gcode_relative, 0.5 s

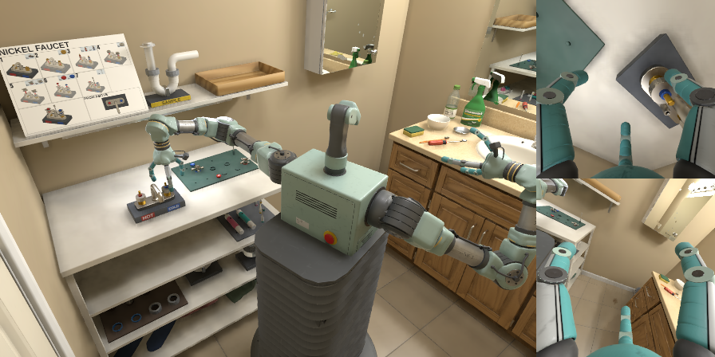R 399 -250 293, 29 95 -9, 95 -30 -4, 142, tips 0 -82 147, 71 41 147, -71 41 147. L -150 656 82, 1 0 -100, -47 -88 0, 116, tips 0 68 147, 56 -33 147, -56 -33 146. Base. Camera -793 -466 861, 63 57 -54, 66 -75 -1

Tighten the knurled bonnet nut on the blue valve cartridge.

T1 G91 G1 X-0.1 Y0.6 Z0.1
T2 G91 G1 X-14.8 Y-4.5 Z0.0 A0.0 B0.0 C0.0 S115.3
T2 M100 (thumb) 0.0 -4.4 -0.2
M100 (base) -0.3 -0.1 0.1
